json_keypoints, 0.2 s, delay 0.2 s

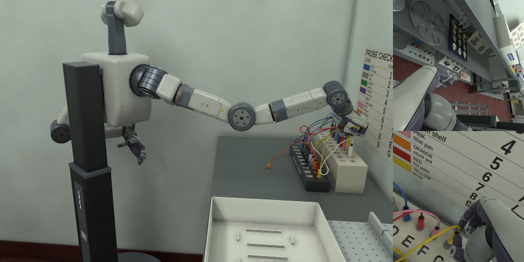R 581 -746 176, 20 19 -96, 75 -66 3, 1, tips 18 34 106, 19 57 108, 6 43 74, -10 41 66, -22 39 59. L 98 27 15, -83 -56 -3, -51 73 46, 96, tips 15 12 123, 21 -106 124, 4 -106 125, -13 -107 122, -28 -104 102. Base. Camera -656 -1246 591, 64 70 -31, 74 -67 1
{"right": {"points": [557.3, -768.3, 291.3, 573.4, -738.6, 175.7, 589.3, -752.5, 176.2], "thumb": [17.6, 33.8, 106.2], "index": [18.9, 56.7, 107.6], "middle": [6.4, 43.2, 74.1], "ring": [-10.1, 40.6, 65.9], "little": [-21.5, 39.2, 59.1]}, "left": {"points": [198.1, 93.5, 18.7, 68.9, 69.2, 41.0, 127.8, -15.6, -11.9], "thumb": [15.0, 12.0, 123.1], "index": [21.1, -105.6, 124.2], "middle": [4.0, -106.2, 125.3], "ring": [-12.6, -106.9, 121.5], "little": [-28.2, -104.4, 102.2]}, "base": [0.0, 0.0, 0.000]}

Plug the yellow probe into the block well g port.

{"right": {"points": [556.8, -768.5, 272.9, 573.4, -739.1, 157.3, 588.4, -752.3, 157.8], "thumb": [18.7, 41.0, 103.2], "index": [19.7, 49.8, 104.5], "middle": [6.4, 43.2, 69.8], "ring": [-10.1, 40.6, 62.0], "little": [-21.1, 39.2, 56.3]}}
